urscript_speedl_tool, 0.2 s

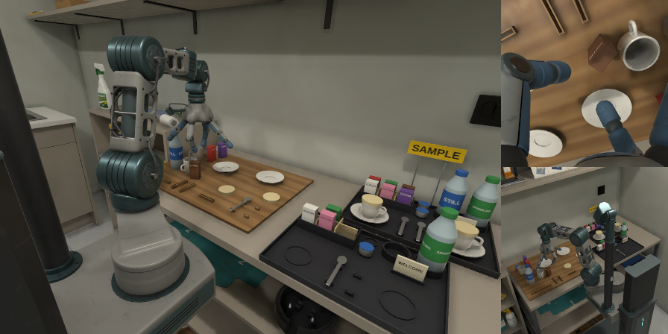R -184 304 916, 0 100 0, 30 0 96, 46, tips 0 -33 158, 124 0 138, 0 33 157, -124 0 138. Base. Camera 1319, 1 39 92, 100 -3 0

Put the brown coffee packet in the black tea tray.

speedl(in_tool([0.091, 0.030, 0.095, -0.01, 0.01, -0.50]), a=5)
rq_move(182)
set_thumb([0.000, 0.000, 0.000])
set_index([0.000, 0.000, 0.000])
set_middle([0.000, 0.000, 0.000])
set_ring([0.000, 0.000, 0.000])
set_base([0.000, 0.000, 0.00])
